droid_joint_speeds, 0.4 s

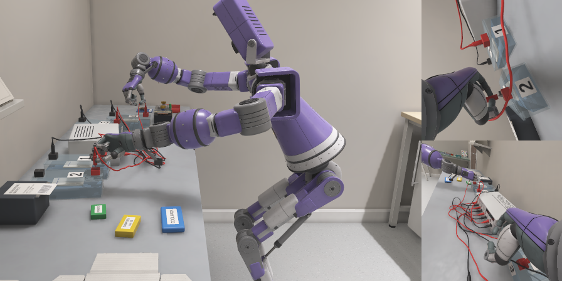R joints 112 36 -54 65 102 -87 -22, 603 -144 152, -29 19 -94, 55 83 0, 10, tips 17 29 107, 18 65 108, 7 44 74, -10 40 66. L joints 117 77 -101 100 -6 -28 22, 648 456 104, 69 65 -32, -69 72 -3, 1, tips 18 -35 106, 19 -56 108, 7 -45 63, -10 -43 55. Torso joints 313. Base. Camera 315 1664 518, -2 -96 -27, -100 1 4

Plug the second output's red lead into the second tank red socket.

[0.00, 0.00, 0.00, 0.00, 0.00, 0.00, 0.00, 0.90, 0.000, 0.000, 0.000, 0.000, 0.000, 0.000, 0.000, 0.000, 0.000, 0.000, 0.000, 0.000, 0.03, 0.00, -0.04, -0.01, -0.03, 0.01, 0.03, 0.99, 0.001, -0.010, -0.004, 0.002, 0.011, -0.007, 0.000, 0.000, 0.003, 0.000, 0.000, 0.000, 0.000, 0.000, 0.000, 0.000]
